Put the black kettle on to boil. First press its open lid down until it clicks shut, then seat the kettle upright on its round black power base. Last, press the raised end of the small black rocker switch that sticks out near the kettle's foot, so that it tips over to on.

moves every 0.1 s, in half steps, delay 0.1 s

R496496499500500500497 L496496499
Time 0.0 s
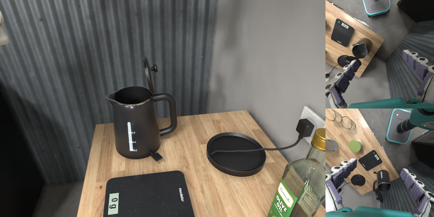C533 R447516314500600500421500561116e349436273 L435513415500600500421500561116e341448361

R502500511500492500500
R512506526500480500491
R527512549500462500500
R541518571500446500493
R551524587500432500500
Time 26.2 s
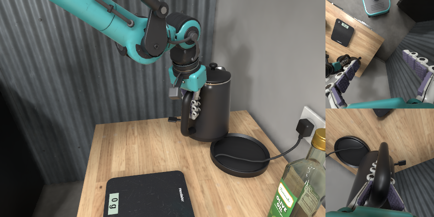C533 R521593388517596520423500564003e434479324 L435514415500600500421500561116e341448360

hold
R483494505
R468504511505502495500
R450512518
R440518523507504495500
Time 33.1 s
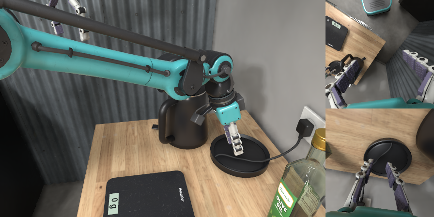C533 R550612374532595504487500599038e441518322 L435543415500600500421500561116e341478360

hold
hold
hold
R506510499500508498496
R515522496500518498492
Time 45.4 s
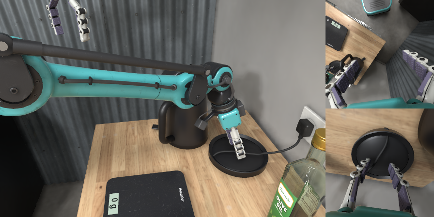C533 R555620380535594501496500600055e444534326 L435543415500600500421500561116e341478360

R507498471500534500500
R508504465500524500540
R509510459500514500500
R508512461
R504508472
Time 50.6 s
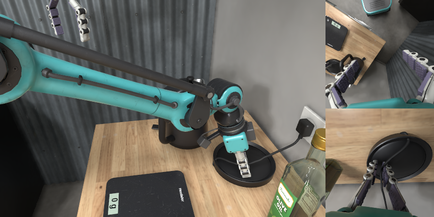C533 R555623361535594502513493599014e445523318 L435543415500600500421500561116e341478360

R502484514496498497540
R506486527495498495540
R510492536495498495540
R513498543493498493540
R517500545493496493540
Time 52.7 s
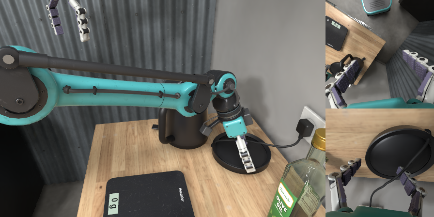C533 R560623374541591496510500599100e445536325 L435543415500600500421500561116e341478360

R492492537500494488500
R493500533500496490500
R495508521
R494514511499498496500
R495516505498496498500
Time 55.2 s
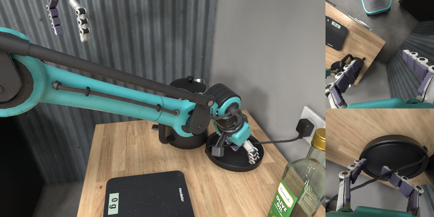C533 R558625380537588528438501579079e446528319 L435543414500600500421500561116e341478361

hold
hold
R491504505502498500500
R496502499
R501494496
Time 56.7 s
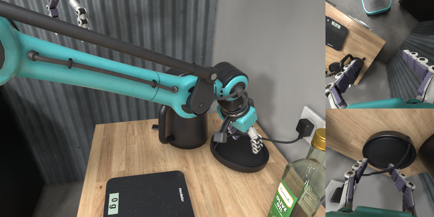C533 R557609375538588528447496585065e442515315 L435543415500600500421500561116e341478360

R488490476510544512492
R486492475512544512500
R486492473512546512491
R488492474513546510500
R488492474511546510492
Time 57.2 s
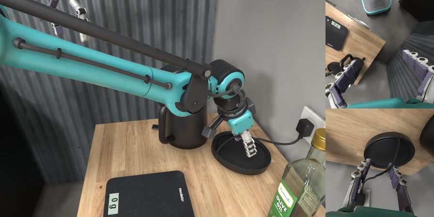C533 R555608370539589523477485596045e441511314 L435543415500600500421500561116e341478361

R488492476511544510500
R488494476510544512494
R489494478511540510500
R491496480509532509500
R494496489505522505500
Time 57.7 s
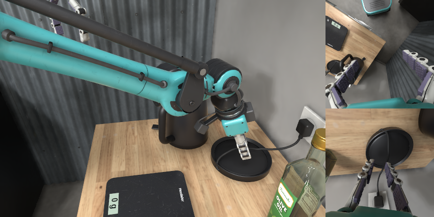C533 R553608365538591518509477597032e440509313 L435543415500600500421500561116e341478361

hold
hold
hold
hold
R487472494500498500500
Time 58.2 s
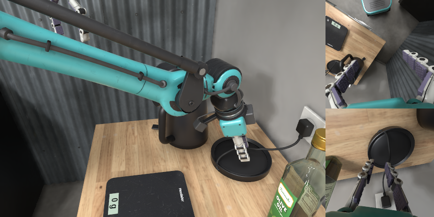C533 R553608364538591516517476596032e440509313 L435543415500600500421500561116e341478361

R477448492498494500503
R463422490496484499500
R453406492492472499506
R448402494490462500500
R448404496488456500503
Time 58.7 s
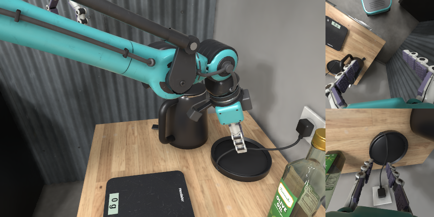C533 R546594363536592518504479598038e433497310 L434543415500600500421500561116e341478361

R445412501488454500500
R438420508488454500500
R428432519488454498500
R421444528488454498505
R411460540488454500500
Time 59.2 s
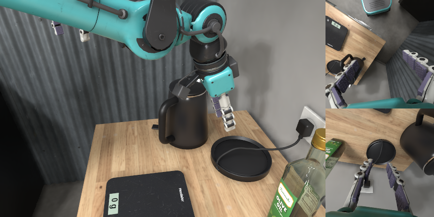C533 R533578365530593521471488595046e423486307 L435543415500600500421500561116e341478361

R403474551488454500503
R393486560488454500500
R388494565488454500500
R386496569488454500500
R388498569490454500503
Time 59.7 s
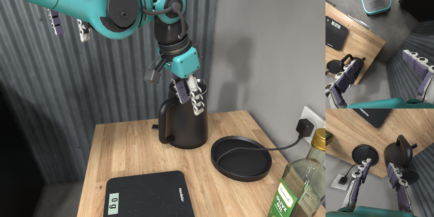C533 R512576377523595521441497581049e413480309 L435543415500600500421500561116e341478361

R399498559490460500500
R419500548492468501500
R449498528496480501500
R473498514
hold
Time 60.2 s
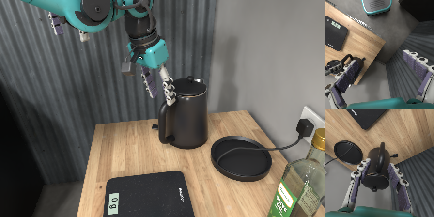C533 R497576386519596520426500567052e407478311 L435543415500600500421500561116e341478361

hold
hold
R503520507
R508546511500500500497
R517578521
R522600526500500500496
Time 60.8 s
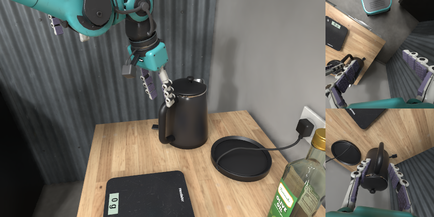C533 R498581388518596521425500567049e411481314 L434543415500600500421500561116e341478361

R524610528
R522608526500500500494
R517590523
R513570518
R506540511
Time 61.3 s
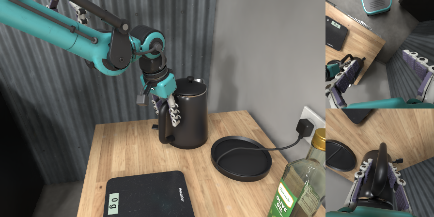C533 R503603393518596521425500567042e421493323 L435543415500600500421500561116e341478361

R501518504
hold
R498498500500500498460
R498496500500500498460
R498496500500500500460
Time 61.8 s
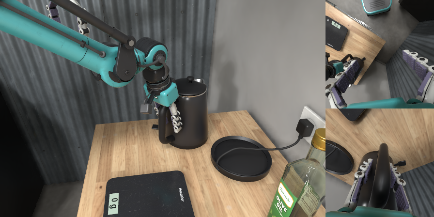C533 R504607394518596521425500567036e422495324 L434543415500600500421500561116e341478361

hold
hold
R498494500500500498500
hold
hold
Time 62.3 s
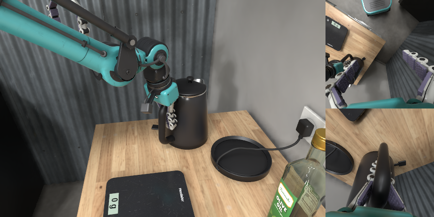C533 R504607394518596520425500567002e422495324 L435543415500600500421500561116e341478361

hold
hold
hold
hold
hold
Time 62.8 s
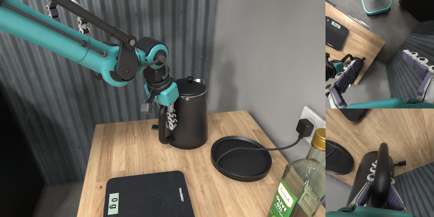C533 R504607394518596520425500567002e422495324 L435543415500600500421500561116e341478361

hold
hold
R498478500
R498460500
R496438499
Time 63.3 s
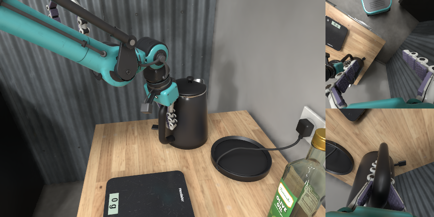C533 R505607394517597519425500567002e422495324 L435544415500600500421500561116e341478360

R494426499
R490416496
R492426497
R496448499
R498470500
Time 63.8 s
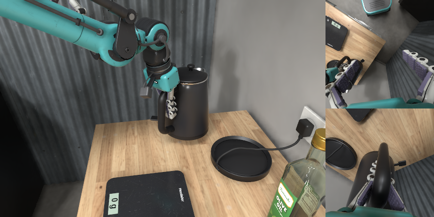C533 R504594394517597518425500567002e418490321 L434543415500600500421500561116e341478360

hold
hold
hold
R494486499507500493500
hold
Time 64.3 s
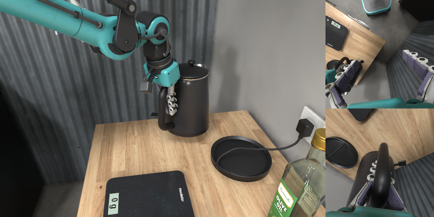C533 R504593394517597518425500567002e418489321 L435543415500600500421500561116e341478360

R496488499507500493500
R496488499507500493500
hold
hold
hold
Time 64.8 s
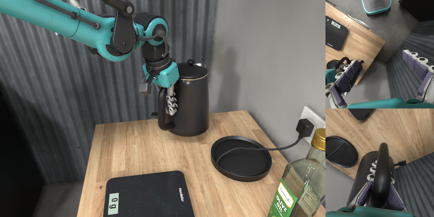C533 R504593394518596520425500567002e417489321 L435544415500600500421500561116e341478360

hold
R496486499507500495500
R494488499
hold
hold
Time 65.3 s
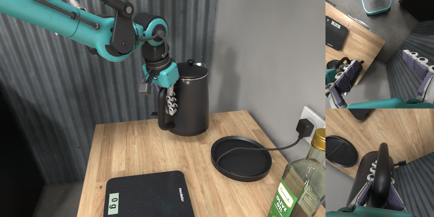C533 R504593394518596520425500567002e417489320 L435544415500600500421500561116e341478360

hold
hold
R510488487505498495500
R524486476
R545486459505498495500
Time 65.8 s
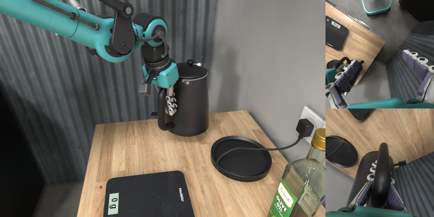C533 R505593394518596520425500566002e418489320 L435543415500600500421500561116e341478360

R559486449505498495500
R570486440505496495500
R577486433
R582488430
R582486428503498494500
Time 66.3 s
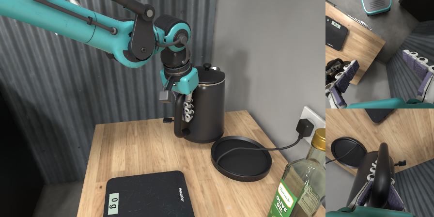C533 R519593382517596521423500564002e426493316 L435544415500600500421500561116e341478360

R584488428503496494500
R582488428505496495500
R577492433505496495500
R571496438
R555502450
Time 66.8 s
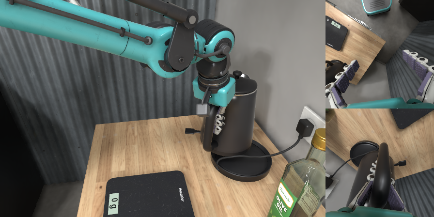C533 R537594368516596521421499562002e435501311 L435544415500600500421500561116e341478360

R538508464
R520504479
hold
hold
hold
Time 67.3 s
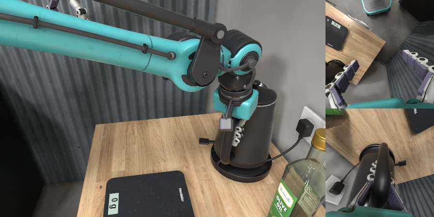C533 R544597362516596521421500562002e439505310 L435544415500600500421500561116e341478360

hold
hold
R499498496
R499508494
R501516492505500495500
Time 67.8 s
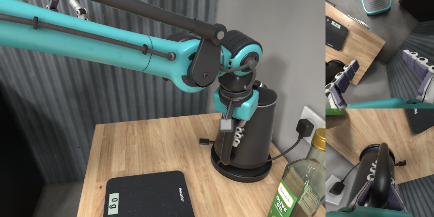C533 R545598362517596521421500562002e439505310 L435543415500600500421500561116e341478360

R499516494
R497516495
R497514495
R496510497
R496512499495500503540
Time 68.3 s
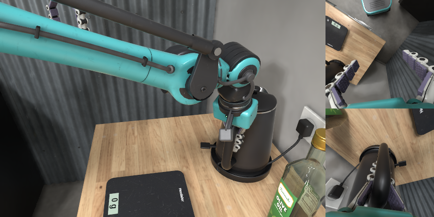C533 R545602361519596523421501562001e440506309 L434543415500600500421500561116e341478360

R496508499495500505540
R498506502495500503540
R498504500498500502540
R496498499500500500522
hold
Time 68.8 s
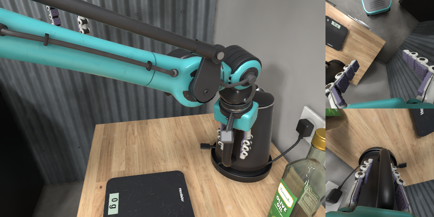C533 R545604361517596520421500562046e441508310 L435544415500600500421500561116e341478361

hold
hold
hold
hold
hold
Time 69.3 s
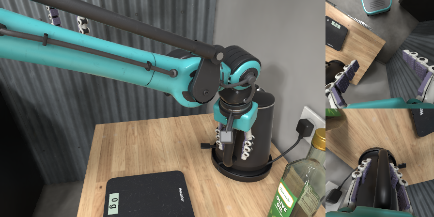C533 R545604361517596521421500562049e441508310 L435543415500600500421500561116e341478361

R491470492
R484444483
R476412472
R471390465
R468376462502500498500
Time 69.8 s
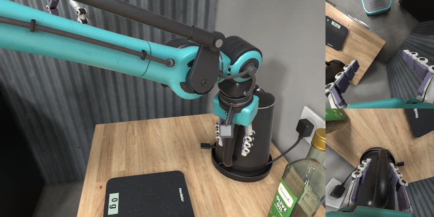C533 R543595358517596521421500562049e436500307 L435543415500600500421500561116e341478361

R465374464502502498497
R459396477502512498500
R452424494502526498492
R451462514502538498500
R453490529500544498494
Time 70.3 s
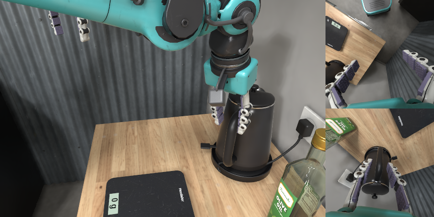C533 R535574354519596521427500568041e425486303 L435543414500600500421500561116e341478361

R458514538501546496500
R463528541503546496493
R469540544503546496500
R477550545502548498492
R484564550500548498500
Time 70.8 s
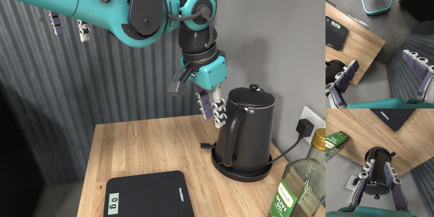C533 R528579362527595514453500588025e420485308 L435543415500600500421500561116e341478361

R490574553500548498492
R493582554501546496500
R495586554501546496494
R495586554501548496500
R495586554501548496494
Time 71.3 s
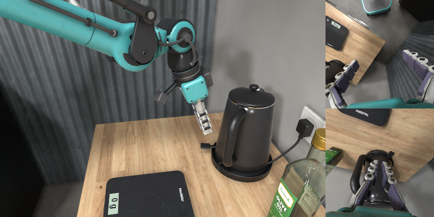C533 R527596373532595504486501599006e425494319 L435543415500600500421500561116e341478361

R496578550501544496500
R497566544500536498500
R498542528502524498500
hold
hold
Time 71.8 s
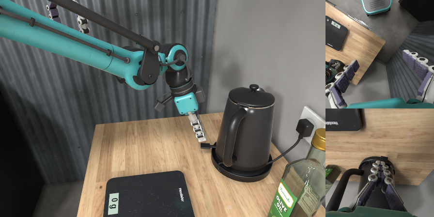C533 R527611382534594495512500599000e429505327 L435543415500600500421500561116e341478360

R496496499500500500500
hold
hold
R505514505500496500500
R513530506500494500500
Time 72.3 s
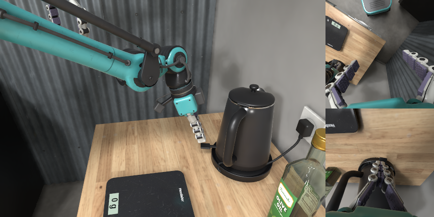C533 R527611382534594495513500599000e430506327 L435543415500600500421500561116e341478361

R515540506500494500500
R510538504
R504534501
R500528500
hold
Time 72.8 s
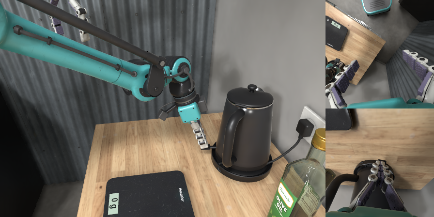C533 R529619383534594496510500600000e433512329 L434543415500600500421500561116e341478361

R498508500
hold
hold
R490476500
R478448500500500500527
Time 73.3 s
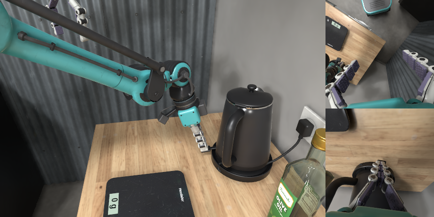C533 R529621383534594496510500600000e433512329 L434543415500600500421500561116e341478361

R459414504
R442390505500500500540
R430378505500500500540
R428378507500500500540
R437394504500500500540
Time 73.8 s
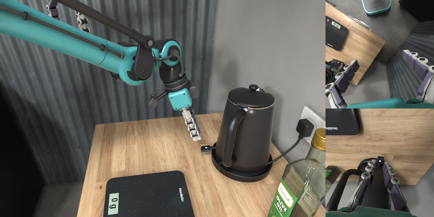C533 R520602384534594496510500600045e423496325 L434543415500600500421500561116e341478360

R449414504500500500532
R465444503
hold
hold
hold
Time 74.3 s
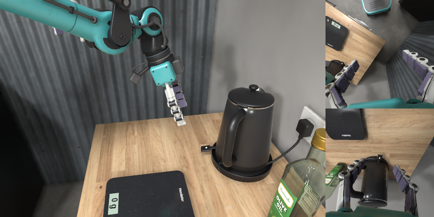C533 R512589384534594496510500599082e416489322 L435543415500600500421500561116e341478361

hold
hold
hold
hold
hold
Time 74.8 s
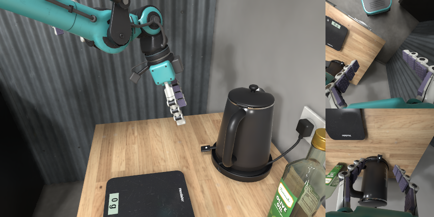C533 R512589384534594496510500599082e416489322 L435543415500600500421500561116e341478361

hold
hold
hold
hold
hold
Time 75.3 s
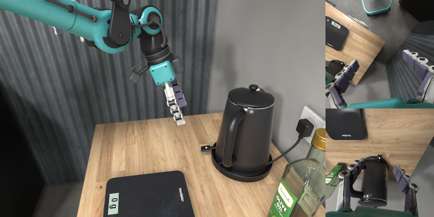C533 R512589384534594496510500600082e416489322 L435543415500600500421500561116e341478361

done
